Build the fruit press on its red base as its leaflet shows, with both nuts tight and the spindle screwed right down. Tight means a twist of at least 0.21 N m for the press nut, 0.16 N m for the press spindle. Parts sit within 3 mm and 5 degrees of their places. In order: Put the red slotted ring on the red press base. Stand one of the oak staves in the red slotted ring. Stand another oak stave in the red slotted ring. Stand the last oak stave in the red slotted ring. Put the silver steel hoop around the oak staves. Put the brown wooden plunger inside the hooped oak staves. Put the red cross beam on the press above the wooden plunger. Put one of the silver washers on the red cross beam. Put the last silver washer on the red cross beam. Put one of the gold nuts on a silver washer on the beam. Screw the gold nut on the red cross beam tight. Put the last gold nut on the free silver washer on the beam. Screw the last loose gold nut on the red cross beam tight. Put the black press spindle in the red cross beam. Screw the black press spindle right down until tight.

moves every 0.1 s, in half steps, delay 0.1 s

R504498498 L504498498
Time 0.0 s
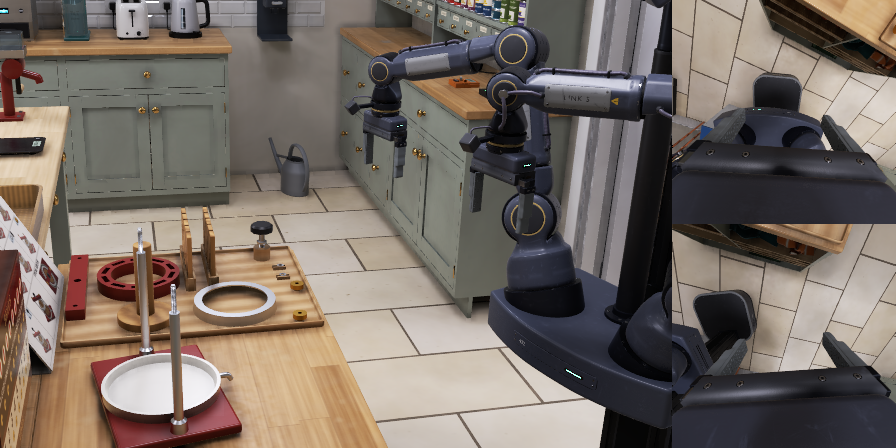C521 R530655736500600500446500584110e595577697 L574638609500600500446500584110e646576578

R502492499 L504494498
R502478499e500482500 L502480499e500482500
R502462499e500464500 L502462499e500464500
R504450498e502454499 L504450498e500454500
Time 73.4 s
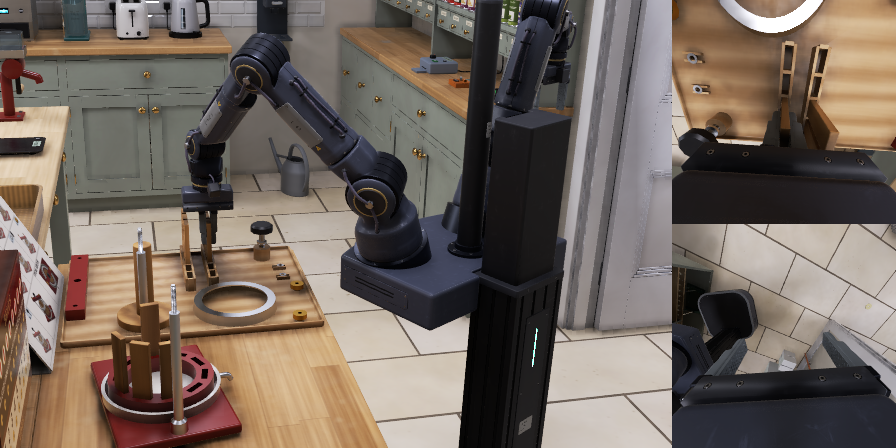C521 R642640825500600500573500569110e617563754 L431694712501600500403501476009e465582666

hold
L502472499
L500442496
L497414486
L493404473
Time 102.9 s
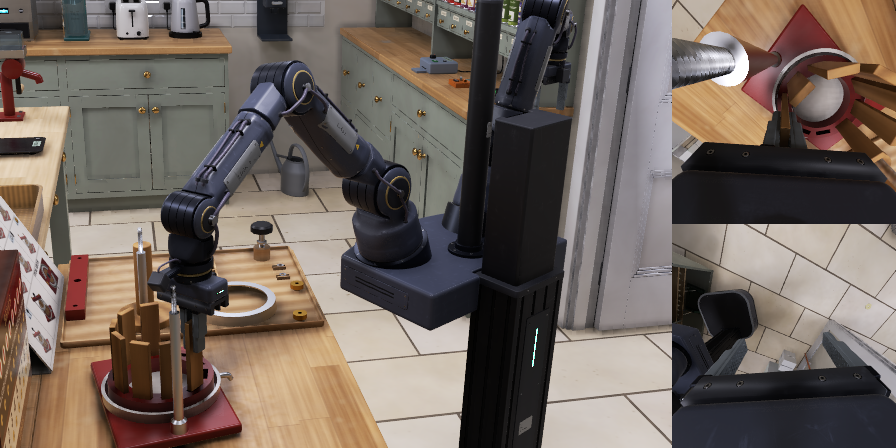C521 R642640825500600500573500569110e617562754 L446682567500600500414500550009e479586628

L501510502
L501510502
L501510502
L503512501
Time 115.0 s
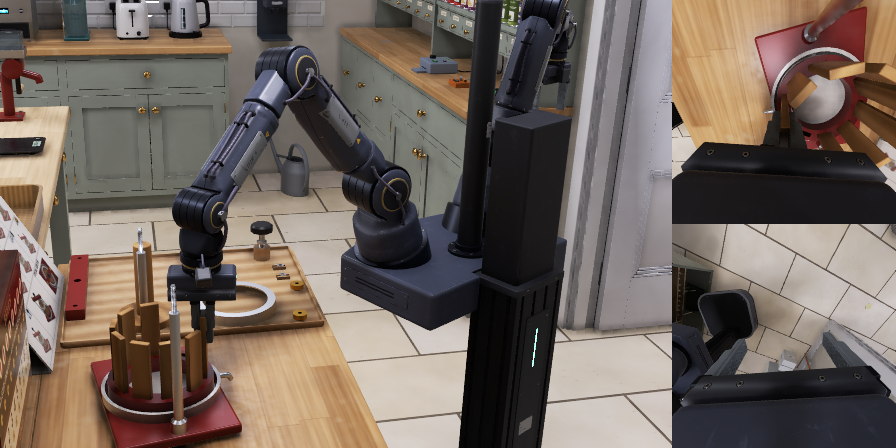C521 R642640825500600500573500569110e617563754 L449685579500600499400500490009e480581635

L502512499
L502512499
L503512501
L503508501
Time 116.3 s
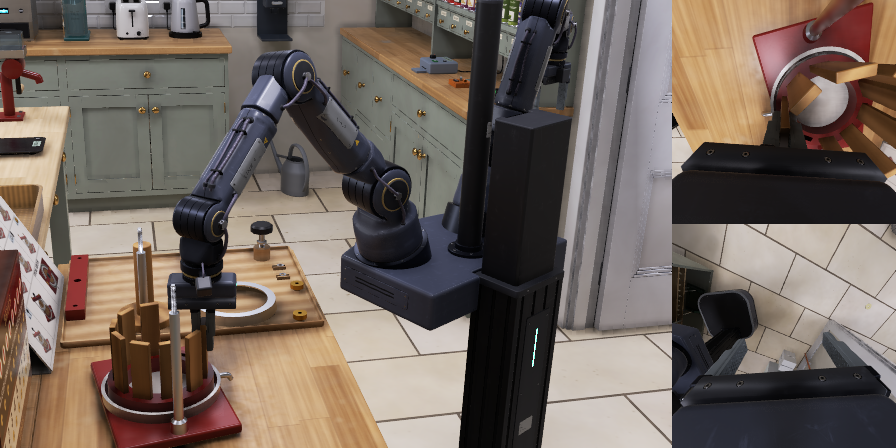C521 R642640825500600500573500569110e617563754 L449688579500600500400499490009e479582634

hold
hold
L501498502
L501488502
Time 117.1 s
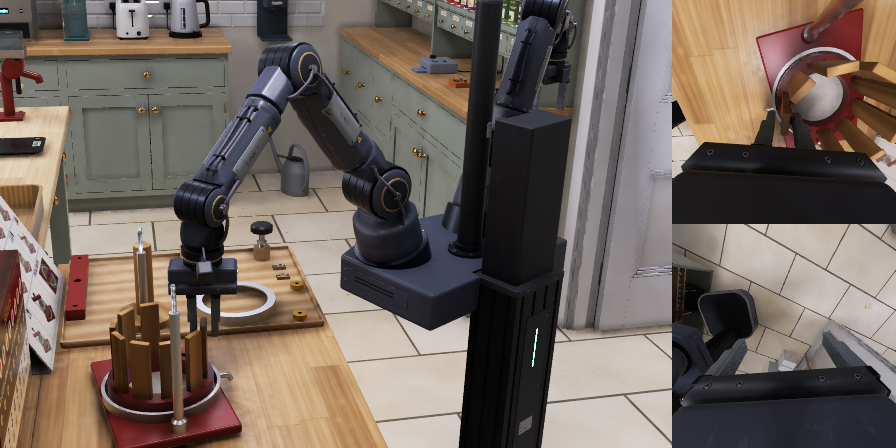C521 R642640825500600500573500569110e617563754 L448677581500600499401500489024e483577638

L475452577
L468482597500498500500
L467496604
L468500606500498500500
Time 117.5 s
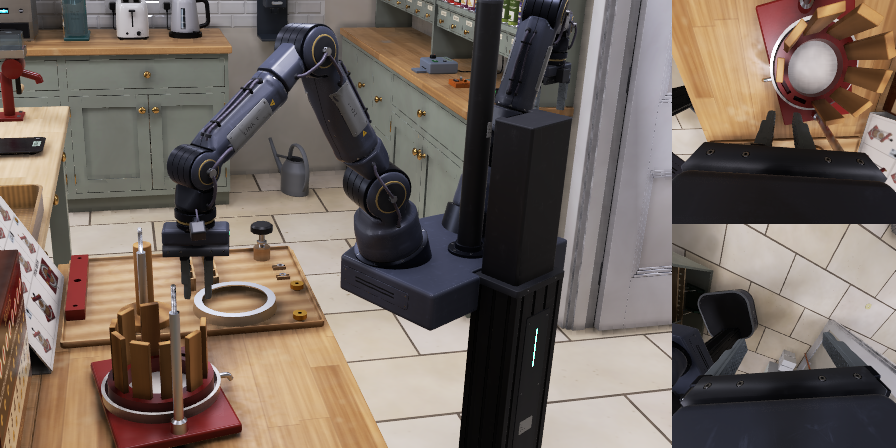C521 R642640825500600500573500569110e617563754 L443671596500600499401500488024e488572644

L471500609502496499500
L472500606
L474500606
L475500608501498502504
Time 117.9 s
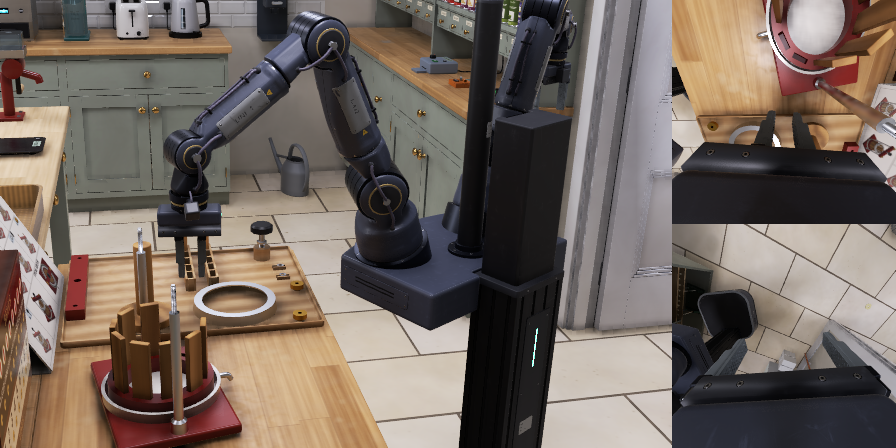C521 R642640825500600500573500569110e617563754 L437671622500600499401500486024e494567650

L475500609501496502500
L479500608502496499500
L480500610502496499500
L481502607500496500500
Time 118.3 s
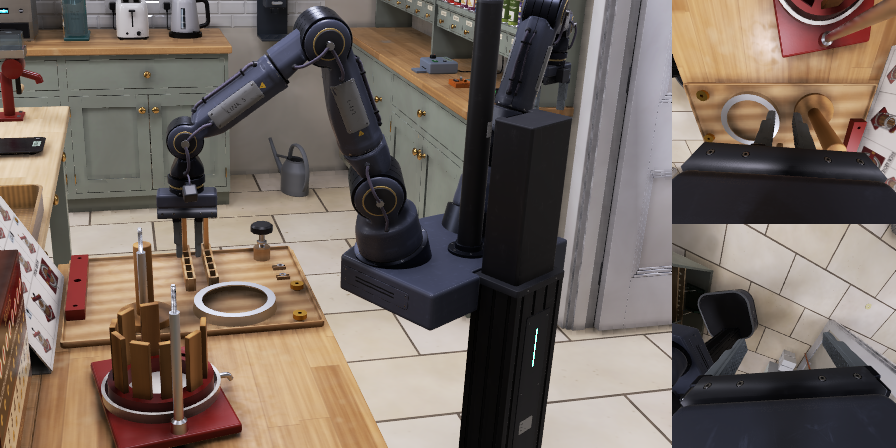C521 R642640825500600500573500569110e617563754 L432671642500600499401500484027e495566651

L483500606500496500500
L485500607502496499500
L486502609502496499500
L486502609501496502500
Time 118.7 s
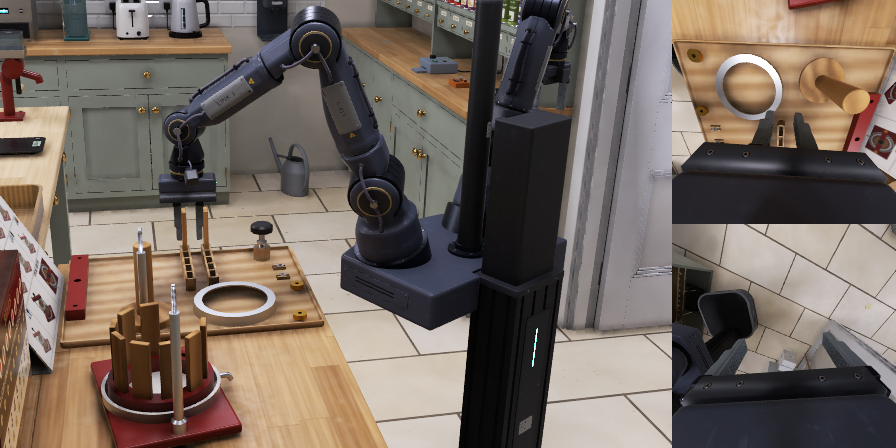C521 R642640825500600500573500569110e617563754 L429672665501600499402500481028e492567653

L490500608501496502500
L492498607e466512518
L493500611502498499500
L494502608502496499500
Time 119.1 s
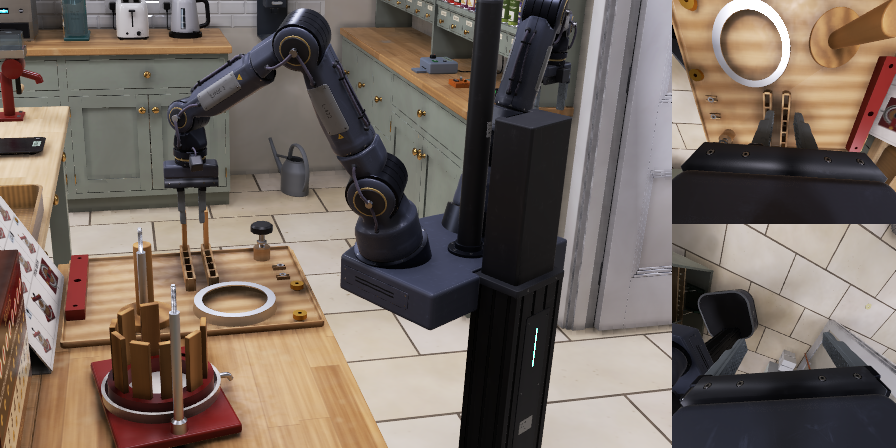C521 R642640825500600500573500569110e617562754 L427672688500600499402500479028e485569657

L498500611
L500500610500498500500
L499500608501498502500
L500502606501498502500
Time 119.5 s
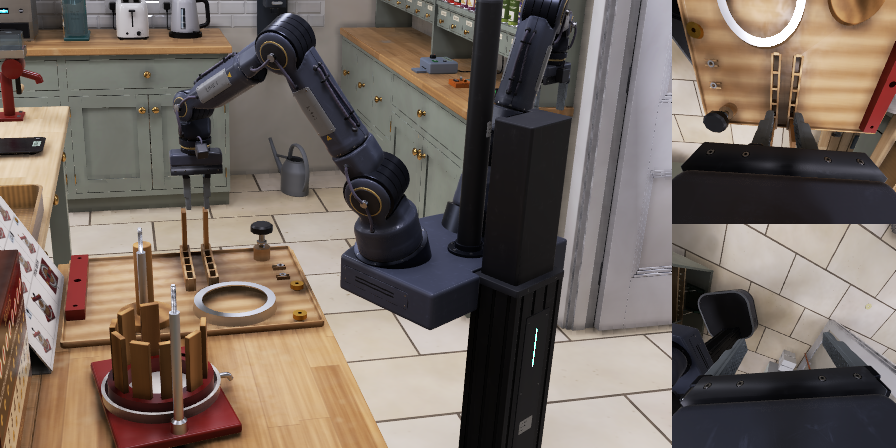C521 R642640825500600500573500569110e617562754 L426672711501600499403500477028e477573666

L502504594
L502512575502498499500
L502524547
L501526519
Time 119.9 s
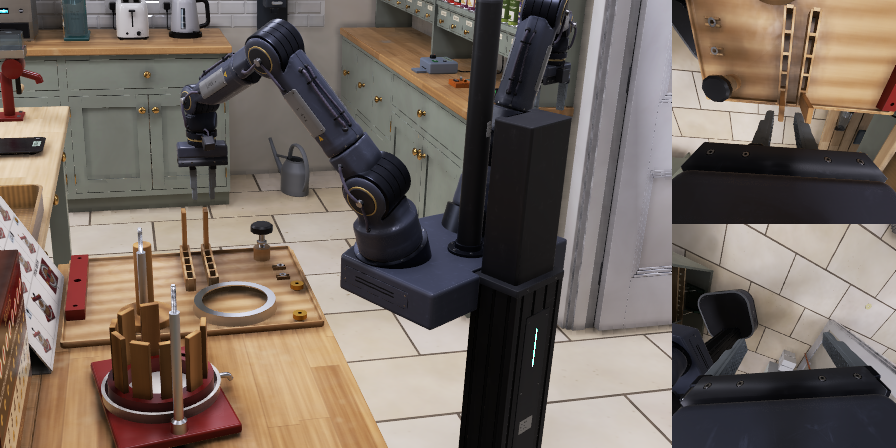C521 R642640826500600500573500569110e617562754 L426674730501600500403500476028e471577677

L502516504
L501504497
hold
hold
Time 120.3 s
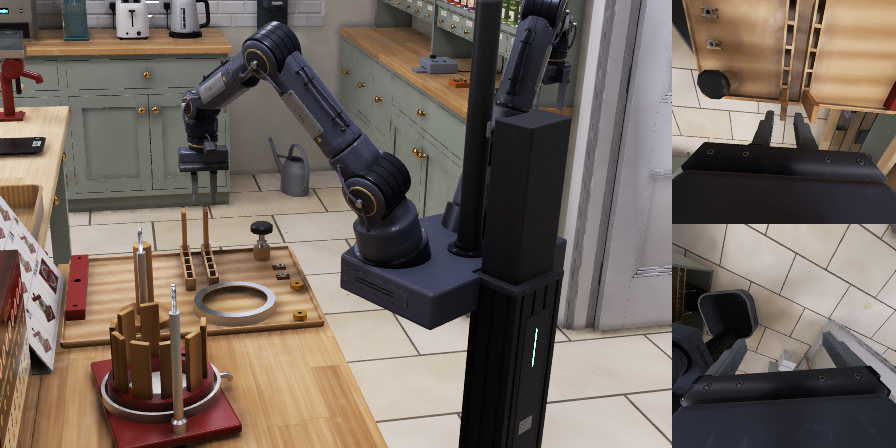C521 R642640825500600500573500569110e617562754 L426677731500600500403500476028e470579679

hold
hold
L500498496
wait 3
L502522499
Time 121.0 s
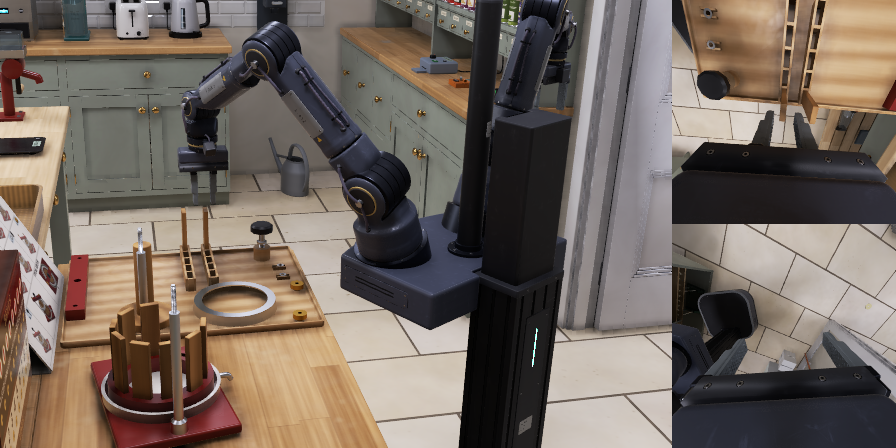C521 R642640825500600500573500569110e617562754 L426677731500600500403500476028e470579679

L502546499
L502564499
L502564499e476526514
L501554497e477524512
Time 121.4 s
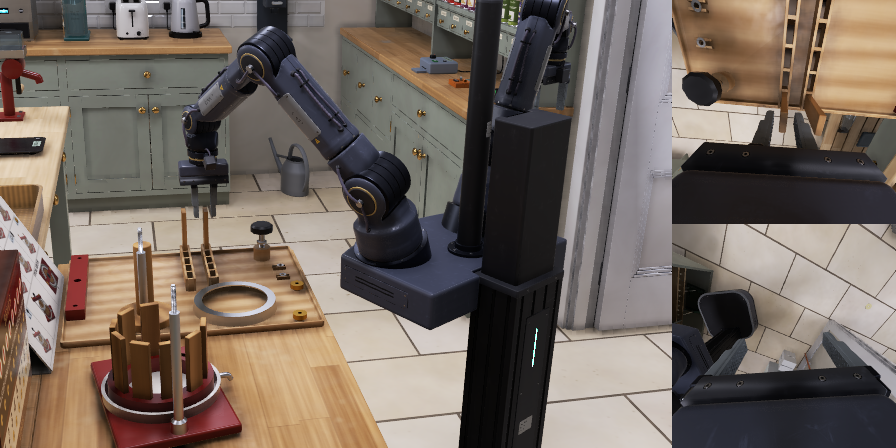C521 R642640826500600500573500569110e617562754 L426687731501600500403501476028e467581682

L501538497e484518509
L501520497e491510506
hold
hold
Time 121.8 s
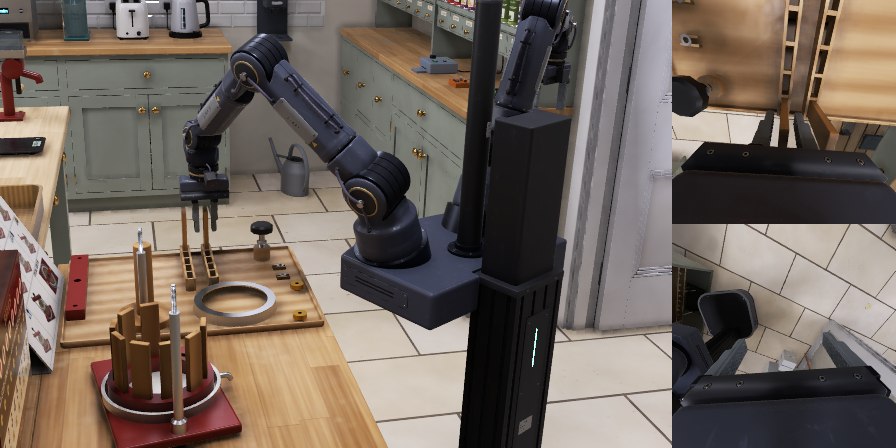C521 R642640825500600500573500569110e617563754 L426694731501600500403501475028e463585684

L502498499501500502472
hold
hold
L499498498
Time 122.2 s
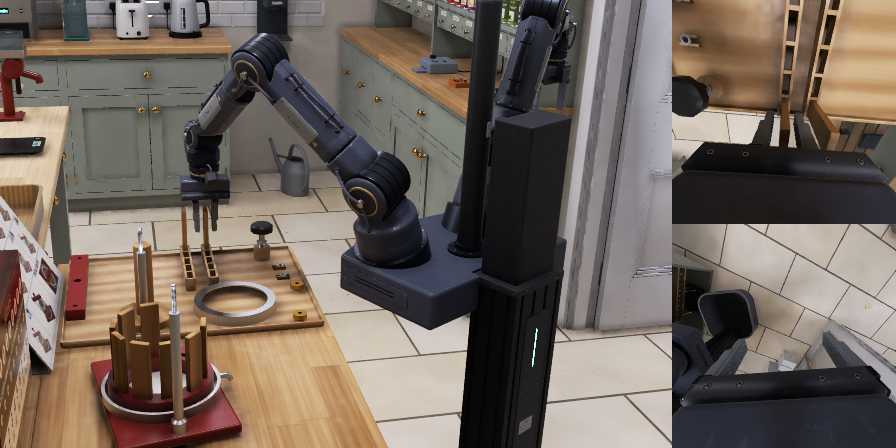C521 R642640825500600500573500569110e617563754 L427694731500600500403500476028e464585684

hold
hold
hold
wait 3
L501472497
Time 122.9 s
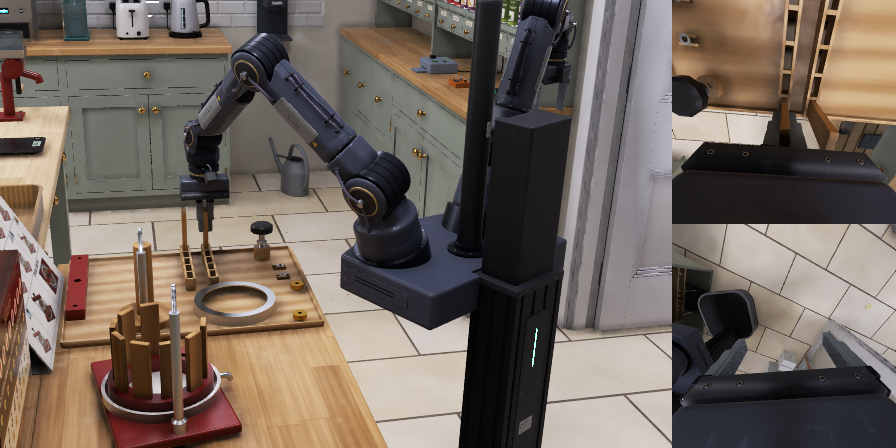C521 R642640825500600500573500569110e617563754 L426694731500600500403500475009e464585684

L500442496
L499418481500498500500
L499416460500496500500
L498438427500494500500
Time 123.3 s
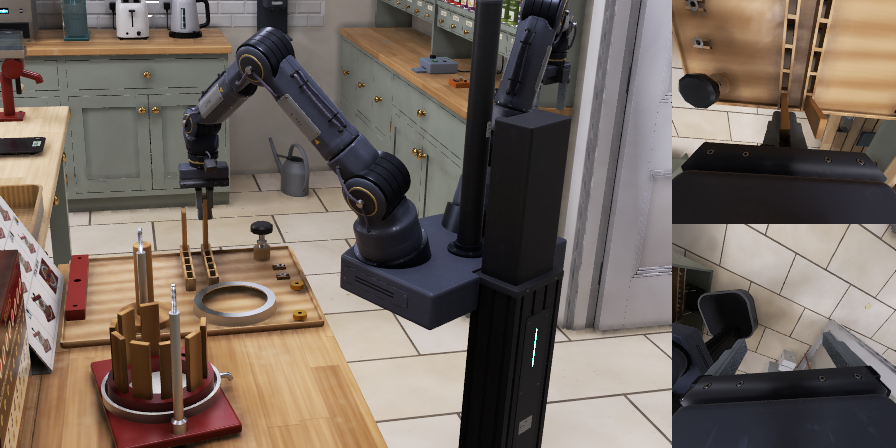C521 R642640825500600500573500569110e617563754 L426684730500600501403500475009e467581680

L498468399500492500500
L500492388499492498500
L500498388499492498500
L501498387500490500500
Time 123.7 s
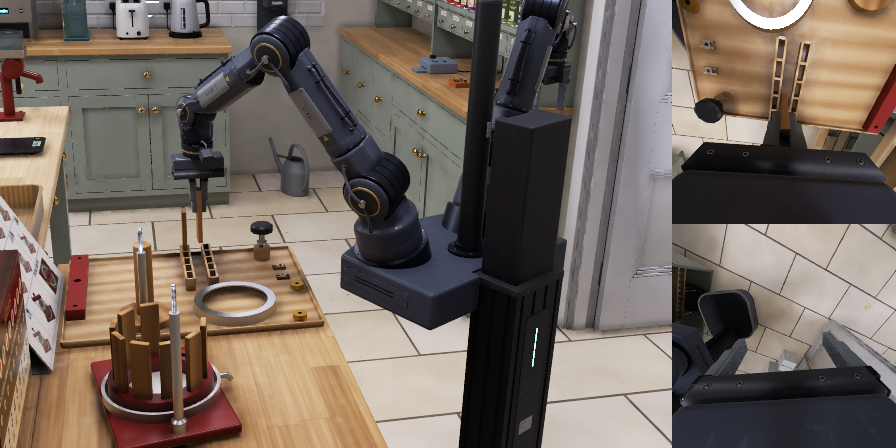C521 R642640825500600500573500569110e617563754 L426676709500600501405500470009e477573666

L503498384498488501500
L506498387498488501500
L507498385500488500500
L508498387500488500500
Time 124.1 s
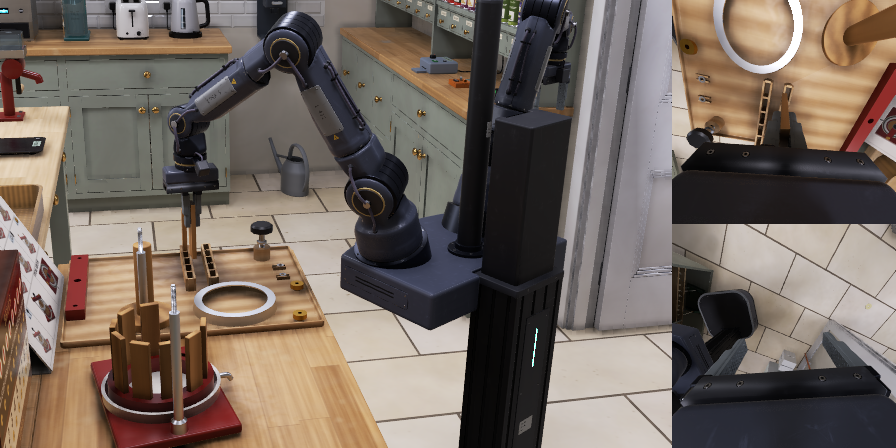C521 R642640825500600500573500569110e617563754 L426676688500600500407500463009e482571660

L509498384500488500500
L513498389500488500500
L515498388499488498500
L517498389497488499500
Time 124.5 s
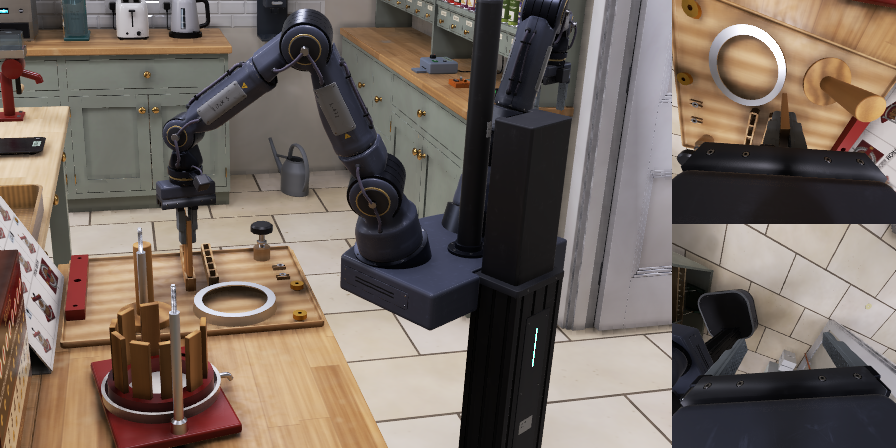C521 R642640825500600500573500569110e617563754 L428676665500600501411500455009e488568654

L517498389498488501500
L519498387500486500500
L521498388500486500500
L523500387500488500500
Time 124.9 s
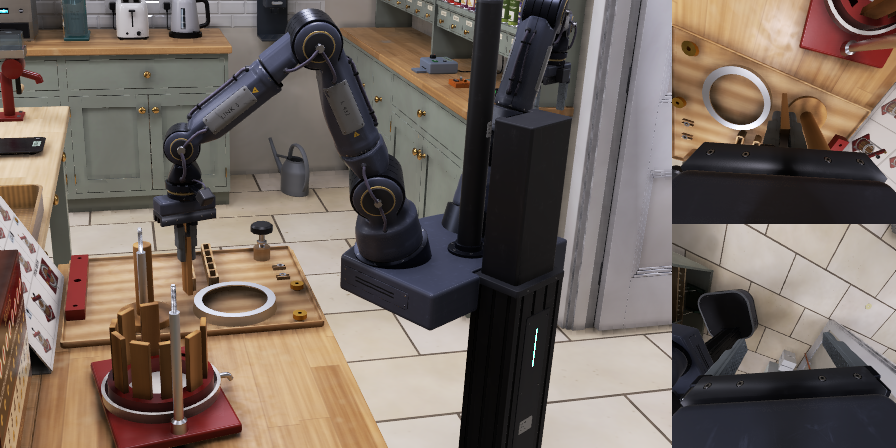C521 R642640825500600500573500569110e617563754 L431675639500600501416500446009e491568651

L526500388500490500500
L527498392500490500500e492510480
L529498391498490501500
L530498393498490501500
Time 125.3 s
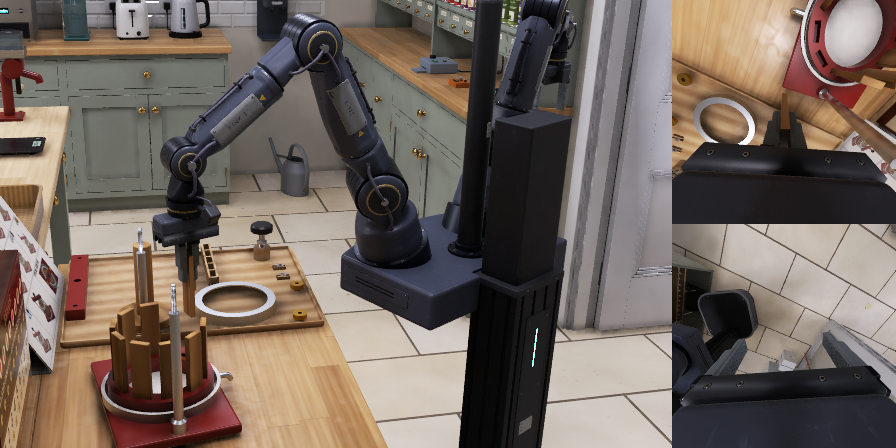C521 R642640825500600500573500569110e617563754 L436676618500600501420501440009e490569649

L532500392500490500500
L531502401500492500500
L526508416498494501500
L518520443
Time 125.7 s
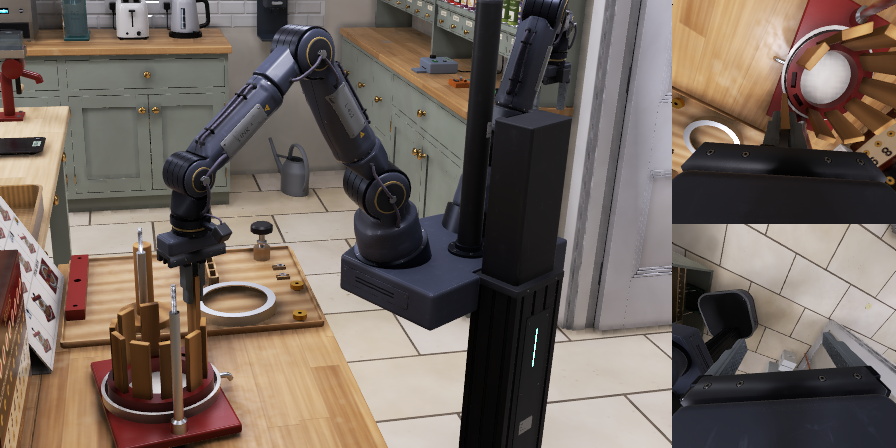C521 R642640825500600500573500569110e617563754 L442676597500600501424500435009e486573644

L509528470500498500500
L503522492
hold
hold
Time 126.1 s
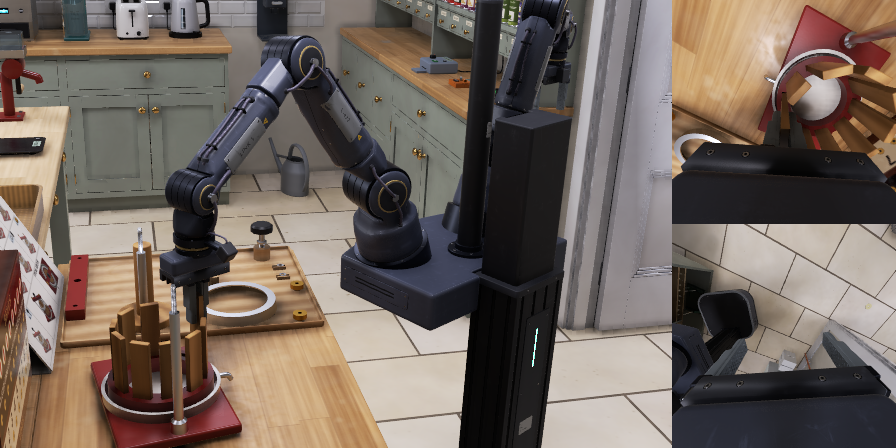C521 R642640825500600500573500569110e617563754 L444680589500600501425500434009e482577640

hold
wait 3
L501498502
hold
hold
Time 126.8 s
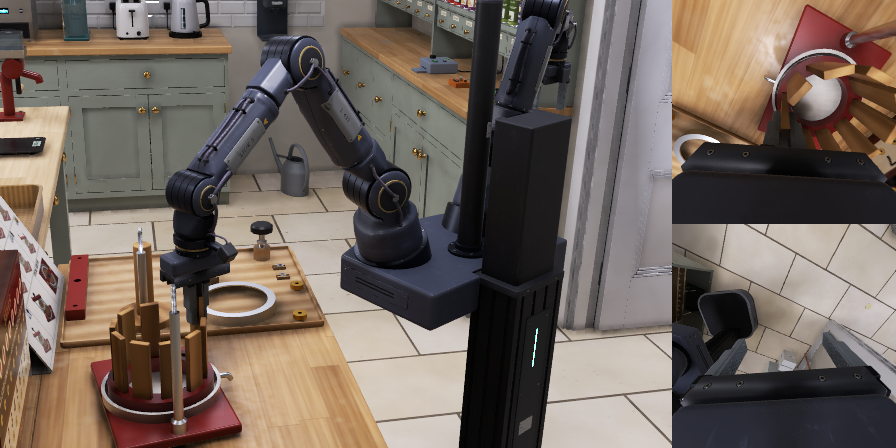C521 R642640825500600500573500569110e617563754 L444680589500600501425500434009e482576640

hold
L500502500
L500508500
L500510500
L502510499
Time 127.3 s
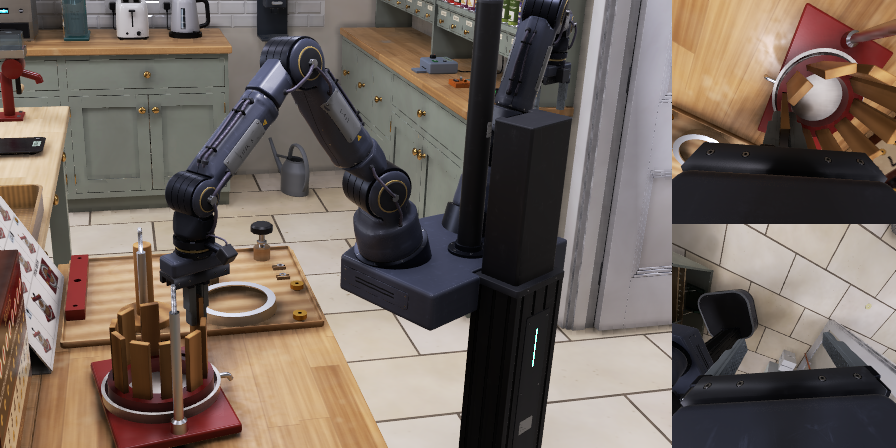C521 R642640825500600500573500569110e617563754 L444681589500600501425500434009e482577640

L502510499
L500512500
L500512500
L500512500
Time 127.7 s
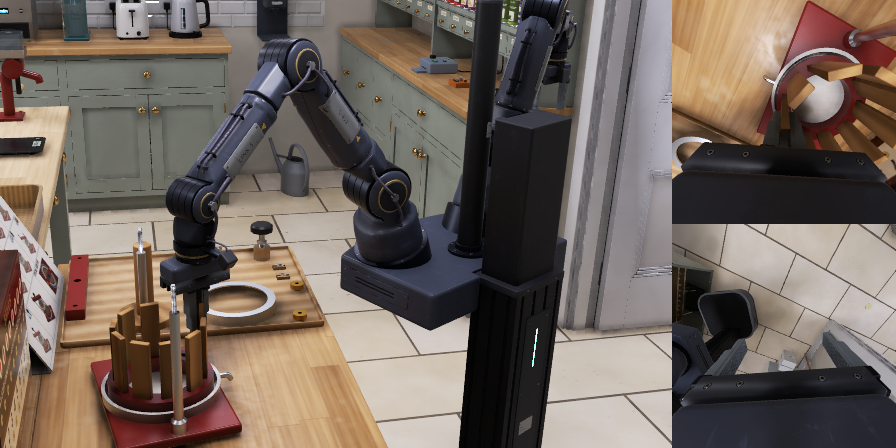C521 R642640825500600500573500569110e617563754 L444684589500600501425500434009e481578639

L500510500
L501510502
L503510501
L502510499
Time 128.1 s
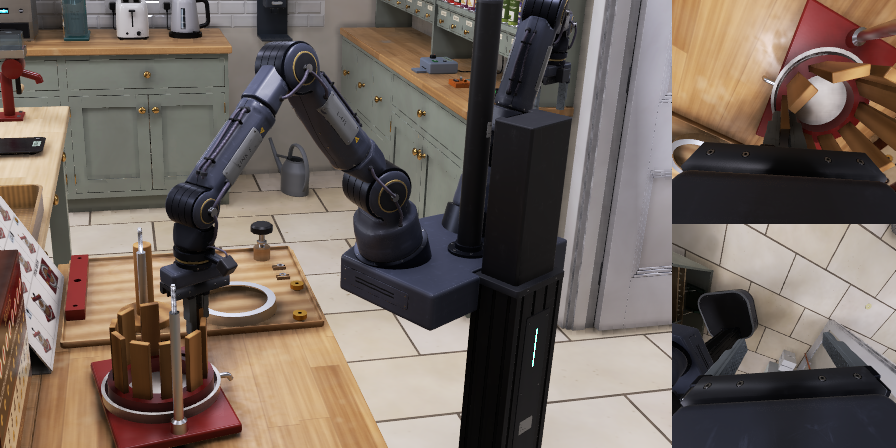C521 R642640825500600500573500569110e617563754 L444686589500600501425500434009e480579639

L502510499
L500510500
hold
hold
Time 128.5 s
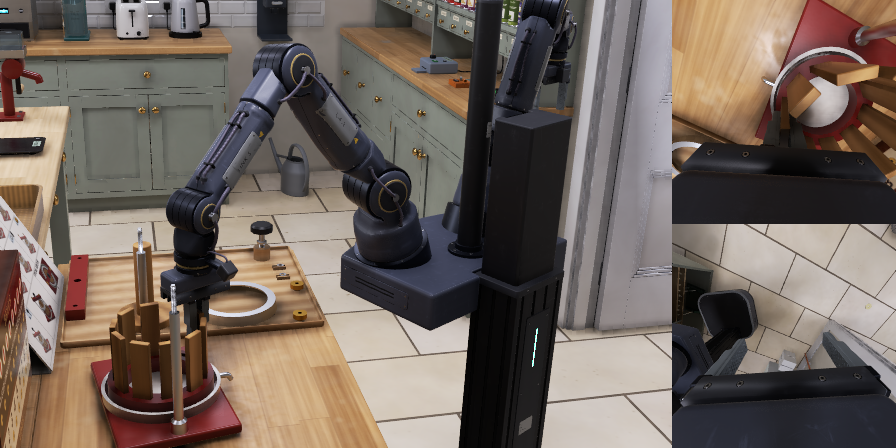C521 R642640825500600500573500569110e617563754 L444688589500600501425500433009e479580638

L500502500500500500515
hold
hold
hold
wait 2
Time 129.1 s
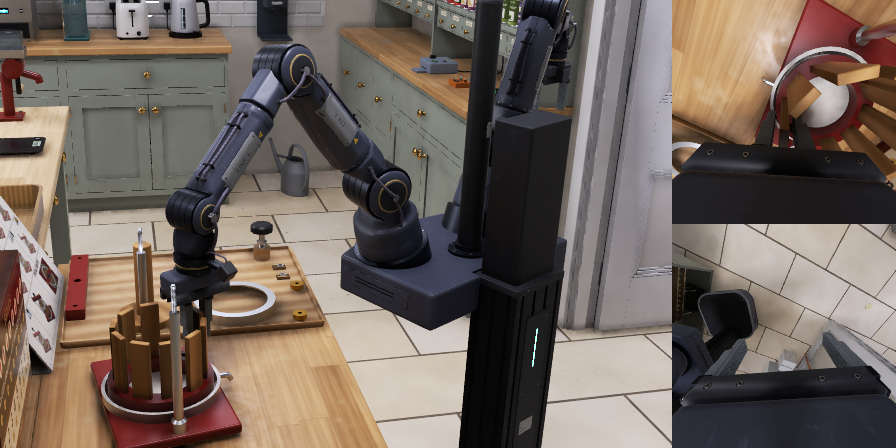C521 R642640825500600500573500569110e617563754 L444689589500600501425500433024e479580638

L503488501
L503462501
L500436506
L495418524500502500500
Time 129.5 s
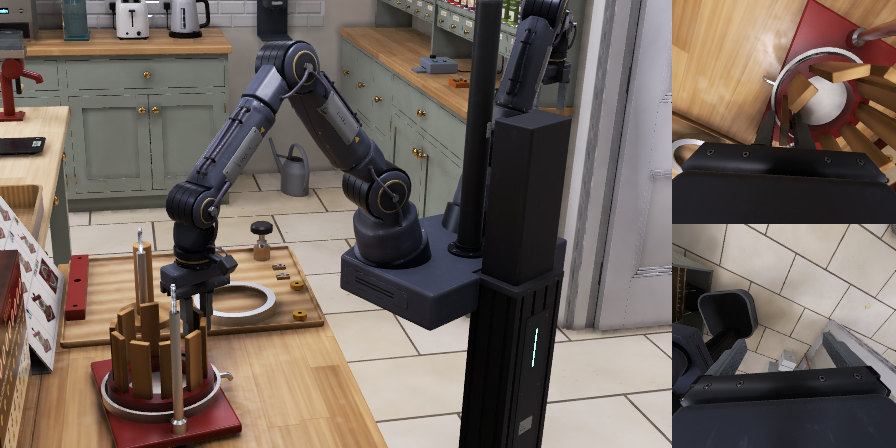C521 R642640825500600500573500569110e617563754 L444684589500600500425500434024e480579639

L490424549500504500500
L484452578500506500500
L479482597500508500500
L478496606502510499500
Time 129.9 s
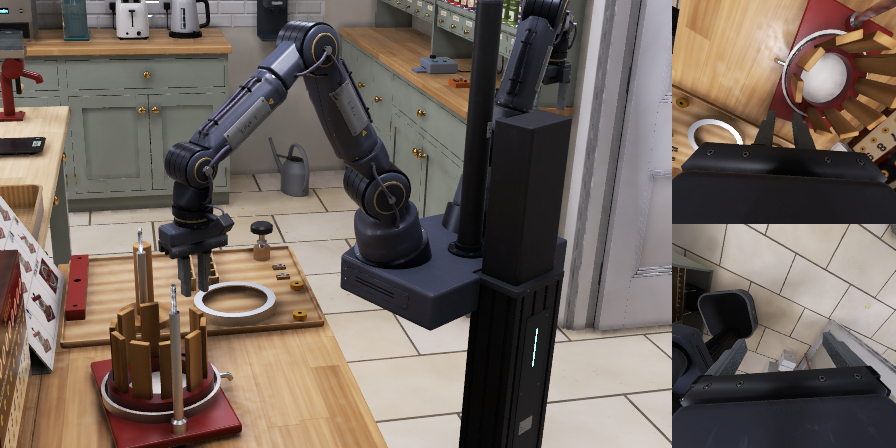C521 R642640825500600500573500569110e617563754 L441671601499600500423500436024e489571646

L475500609502510499500
L478502606500510500500
L475502609500512500504
L477500609500512500500
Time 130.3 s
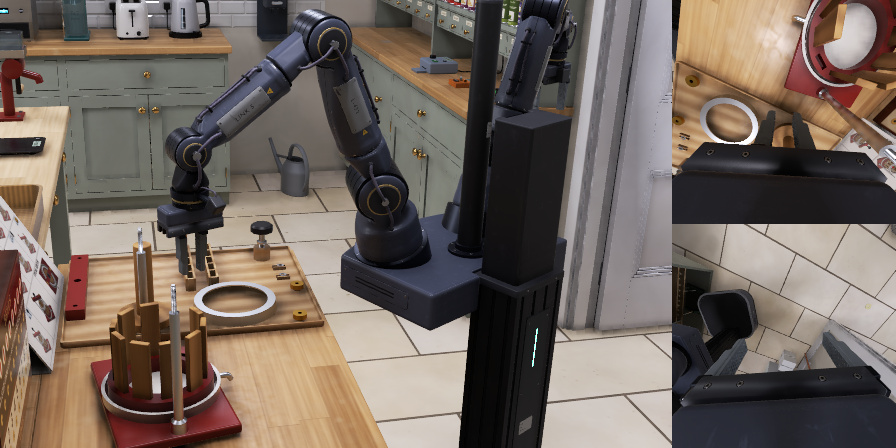C521 R642640825500600500573500569110e617563754 L437671624500600500419500442024e494567650

L477500609500512500500
L478500606500512500500
L475500609502512499500
L477500607502512499500
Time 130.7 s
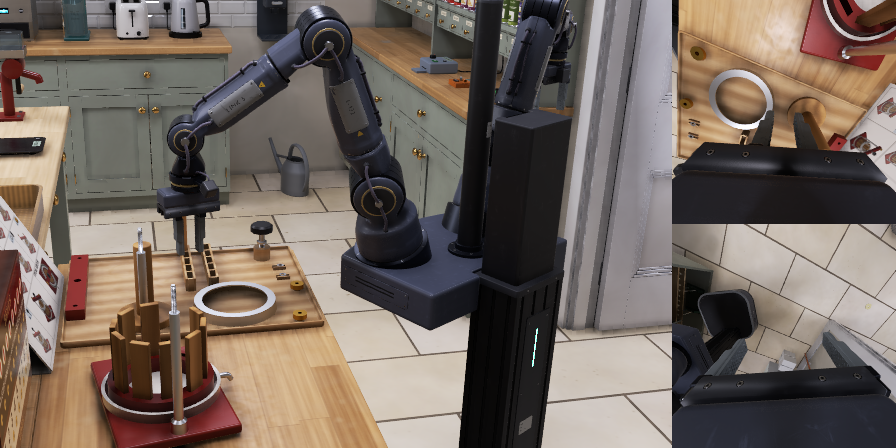C521 R642640825500600500573500569110e617563754 L431671650500600500413500450028e494567652

L477502607500514500500
L477502607500514500500
L478500604500512500500e465514510
L477500607503512501500
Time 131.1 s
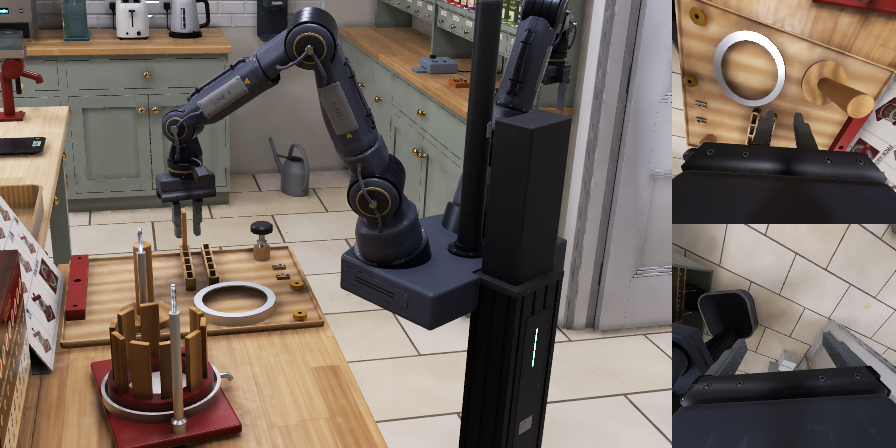C521 R642640825500600500573500569110e617563754 L427672669500600500409500458028e490568654

L478500604503512501500
L477500607500512500500
L477500607500512500500
L478500606500512500500
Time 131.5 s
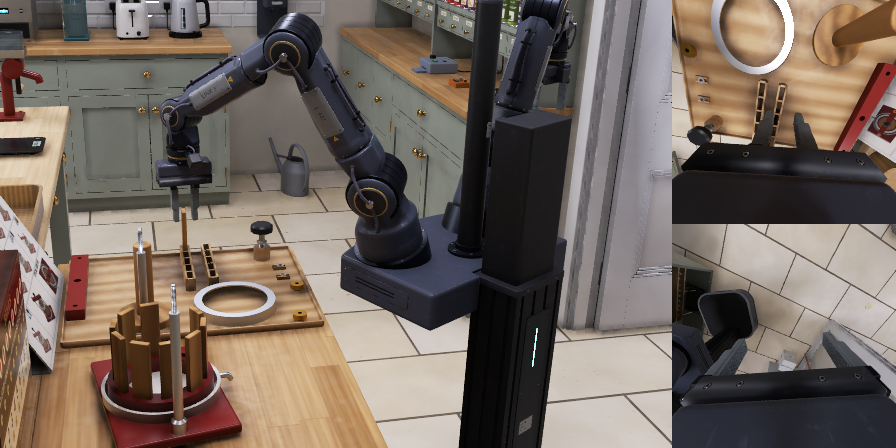C521 R642640825500600500573500569110e617563754 L422672692500600500406500466028e481572658

L478500606501510502500
L478500606501510502500
L479502602502508499500
L480506594502508499500
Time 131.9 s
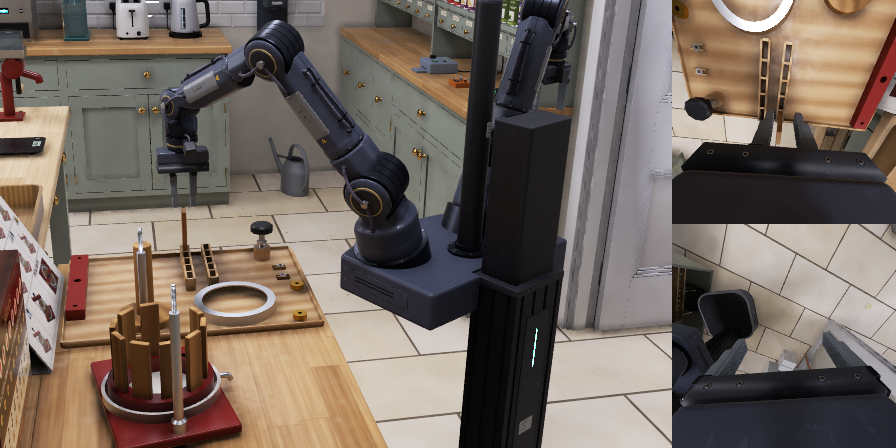C521 R642640825500600500573500569110e617563754 L417672715500600500404500473028e472577669

L485514573
L491524542501504502500
L496526517
Le490510502
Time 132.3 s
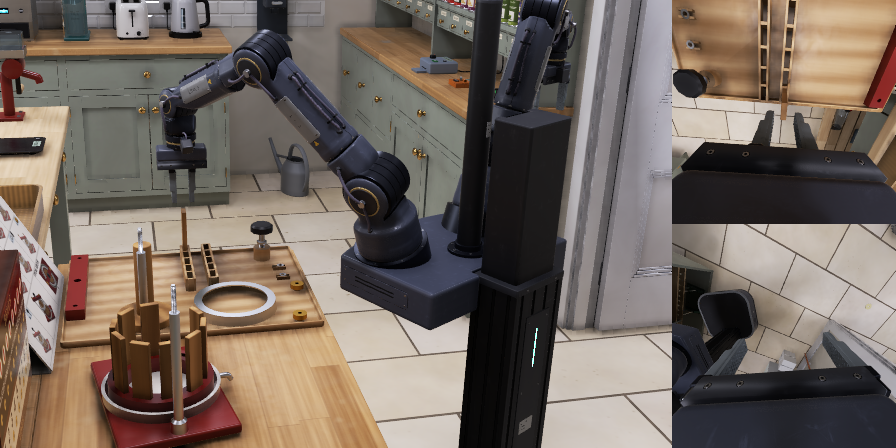C521 R642640825500600500573500569110e617563754 L414677728500600500403500477028e465583679

L500502500
L501500497
hold
L501508497
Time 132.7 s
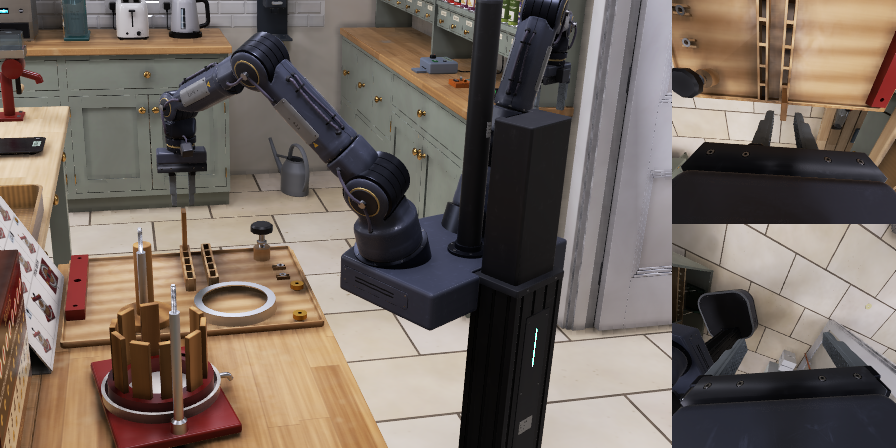C521 R642640825500600500573500569110e617563754 L414677729500600500403500477028e464584679

L501528497
L501550497
L501562497
L501562497
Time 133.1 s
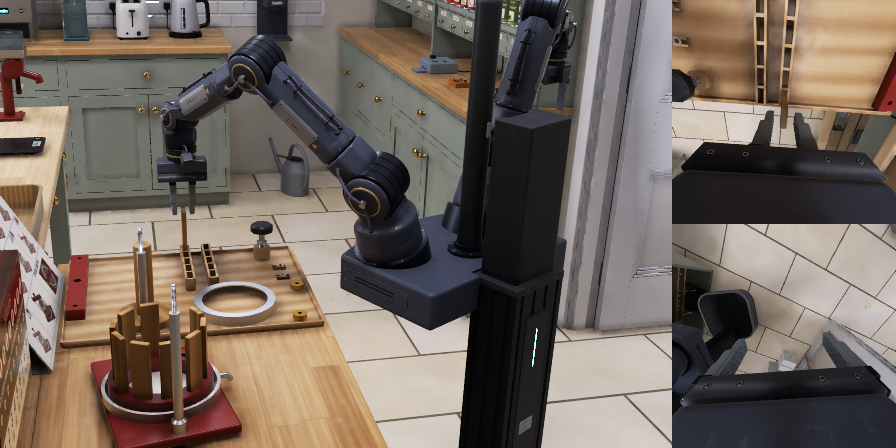C521 R642640825500600500573500569110e617563754 L414685729500600500403500477028e463586680

L501550497
L501532497
L501516497
hold
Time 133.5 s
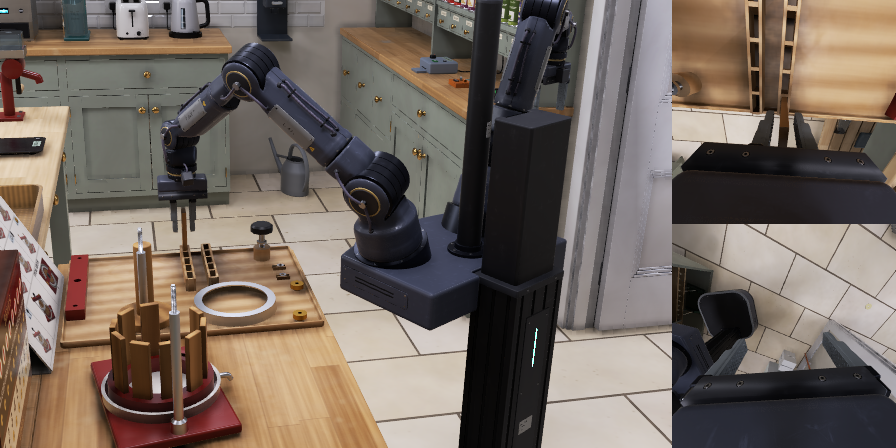C521 R642640825500600500573500569110e617563754 L414694728500600500403500477028e459590682

hold
L502498499500498500472
hold
hold
L501498497
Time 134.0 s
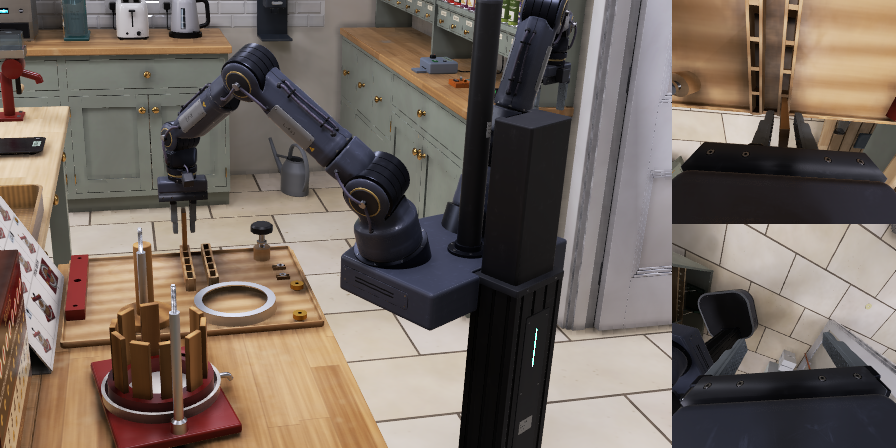C521 R642640825500600500573500569110e617563754 L414694728500600500403500476028e459590683

hold
hold
hold
hold
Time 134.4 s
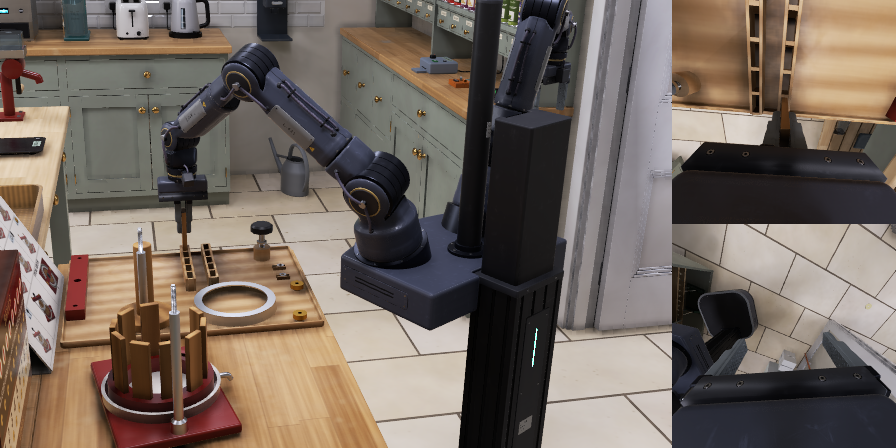C521 R642640825500600500573500569110e617563754 L414694728500600500403500476009e459590683

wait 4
L501498497
hold
hold
L501470497
L502440495500502500500e516476481
L509416479500508500500e529462465
L515416457500516500500e536458455
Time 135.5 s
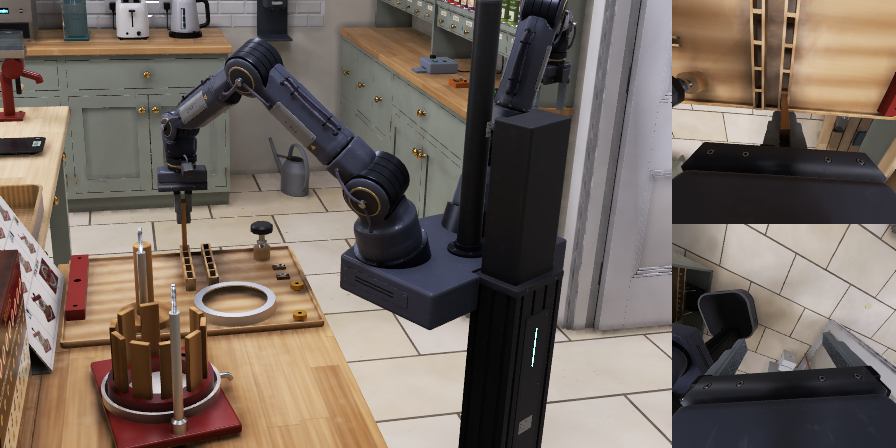C521 R642640825500600500573500569110e617563754 L415686728500600500403500477009e461587681

L525440429500526500500e543456441
L532470405500534500500e544462432
L535494391499540498500
L535498391499544498500
